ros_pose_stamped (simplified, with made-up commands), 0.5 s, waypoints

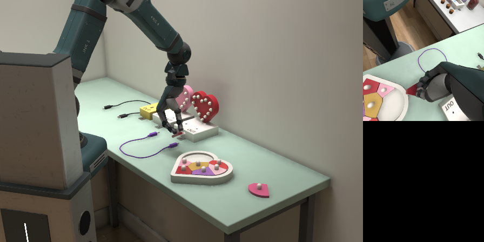R 370 -232 94, -29 -50 -82, 10 83 -54, 6, tips 15 37 125, 24 56 126, 7 59 126. Base. Camera -1164 -742 775, 88 28 -38, 29 -96 -3
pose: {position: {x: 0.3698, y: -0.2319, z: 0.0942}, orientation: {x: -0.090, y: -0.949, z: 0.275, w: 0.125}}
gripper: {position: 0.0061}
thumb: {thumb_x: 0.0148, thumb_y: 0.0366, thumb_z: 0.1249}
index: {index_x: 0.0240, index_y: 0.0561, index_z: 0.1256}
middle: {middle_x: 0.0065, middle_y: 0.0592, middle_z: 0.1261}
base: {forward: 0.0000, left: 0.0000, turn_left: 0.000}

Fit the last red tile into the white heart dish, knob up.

pose: {position: {x: 0.3206, y: -0.2820, z: 0.0715}, orientation: {x: -0.021, y: -0.965, z: 0.229, w: 0.127}}
gripper: {position: 0.0000}
thumb: {thumb_x: 0.0144, thumb_y: 0.0415, thumb_z: 0.1237}
index: {index_x: 0.0234, index_y: 0.0544, index_z: 0.1251}
middle: {middle_x: 0.0064, middle_y: 0.0569, middle_z: 0.1255}
base: {forward: 0.0003, left: 0.0000, turn_left: 0.000}
